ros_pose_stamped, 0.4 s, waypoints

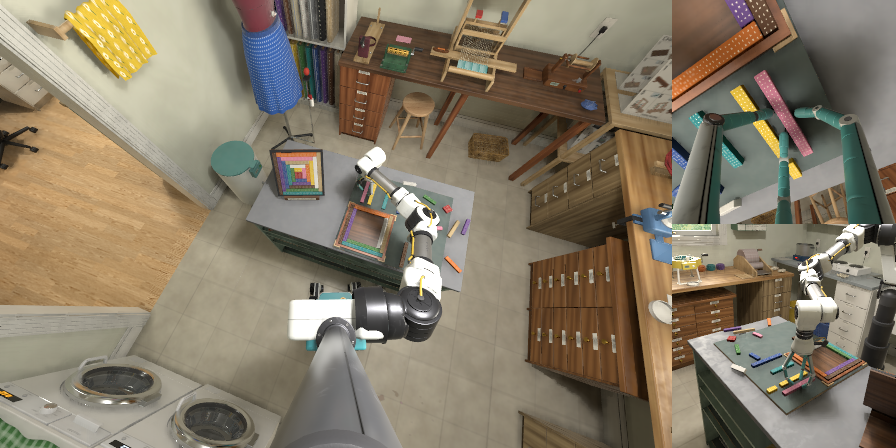R 676 -189 34, 0 0 -100, 98 18 0, 38, tips 0 -26 199, 22 12 200, -22 13 200. Base. Camera 35 -8 1165, 36 0 -93, -1 -100 0
pose: {position: {x: 0.6759, y: -0.1892, z: 0.0337}, orientation: {x: -0.640, y: -0.769, z: -0.001, w: 0.002}}
gripper: {position: 0.0383}
thumb: {thumb_x: 0.0000, thumb_y: -0.0257, thumb_z: 0.1994}
index: {index_x: 0.0224, index_y: 0.0124, index_z: 0.1997}
middle: {middle_x: -0.0221, middle_y: 0.0126, middle_z: 0.1998}
base: {forward: 0.0000, left: 0.0000, turn_left: 0.000}

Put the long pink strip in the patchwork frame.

pose: {position: {x: 0.6764, y: -0.1898, z: 0.0246}, orientation: {x: -0.640, y: -0.768, z: 0.001, w: 0.000}}
gripper: {position: 0.0245}
thumb: {thumb_x: 0.0000, thumb_y: -0.0207, thumb_z: 0.1994}
index: {index_x: 0.0174, index_y: 0.0104, index_z: 0.1997}
middle: {middle_x: -0.0158, middle_y: 0.0090, middle_z: 0.1998}
base: {forward: 0.0000, left: 0.0002, turn_left: 0.000}
